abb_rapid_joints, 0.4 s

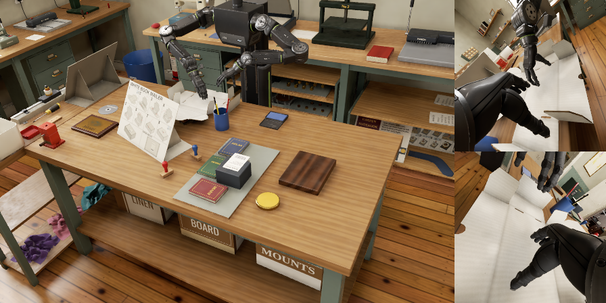R joints 78 32 -104 103 71 -36 8, 463 7 35, 0 0 -100, 34 94 0, 81, tips 13 -10 103, 17 89 104, 3 89 106, -11 89 103, -24 86 87. L joints 35 71 -54 136 57 -43 14, 400 151 107, 11 -13 -98, -64 75 -17, 81, tips 13 9 104, 18 -88 105, 3 -89 106, -11 -89 102, -24 -87 86. Torso joints 770. Base. Camera 2039 1520 1155, -62 -53 -58, -61 79 -7
T_ROB_R: MoveAbsJ [78.4,31.7,-104.3,102.8,70.5,-35.9,7.6], vmax, fine, tool0;
T_ROB_R: g_MoveTo 80.6;
T_ROB_R: Set_thumb [12.7,-10.1,103.4];
T_ROB_R: Set_index [17.4,89.0,104.1];
T_ROB_R: Set_middle [3.1,89.1,105.5];
T_ROB_R: Set_ring [-10.7,89.3,102.6];
T_ROB_R: Set_little [-23.6,85.9,86.9];
T_ROB_L: MoveAbsJ [34.9,70.7,-53.7,135.6,56.6,-43.5,14.0], vmax, fine, tool0;
T_ROB_L: g_MoveTo 80.6;
T_ROB_L: Set_thumb [12.8,8.9,103.7];
T_ROB_L: Set_index [17.7,-87.8,104.7];
T_ROB_L: Set_middle [3.1,-89.3,105.6];
T_ROB_L: Set_ring [-10.6,-89.5,102.3];
T_ROB_L: Set_little [-23.7,-87.4,86.0];
Set_torso [769.6];
Set_base [0.0,0.0,0.0];

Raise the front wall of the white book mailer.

T_ROB_R: MoveAbsJ [76.7,30.7,-102.1,104.1,60.4,-39.6,21.9], vmax, fine, tool0;
T_ROB_R: Set_thumb [12.8,-10.3,103.5];
T_ROB_R: Set_index [17.4,89.3,104.7];
T_ROB_R: Set_middle [3.1,89.4,105.5];
T_ROB_R: Set_ring [-10.6,89.7,102.4];
T_ROB_R: Set_little [-24.1,87.8,86.0];
T_ROB_L: MoveAbsJ [46.0,59.4,-56.1,114.5,82.6,-50.2,-20.0], vmax, fine, tool0;
T_ROB_L: g_MoveTo 51.8;
T_ROB_L: Set_thumb [12.9,-11.6,104.7];
T_ROB_L: Set_index [17.7,-75.8,105.7];
T_ROB_L: Set_middle [3.2,-70.9,105.7];
T_ROB_L: Set_ring [-10.6,-71.5,102.4];
T_ROB_L: Set_little [-22.8,-76.7,91.4];
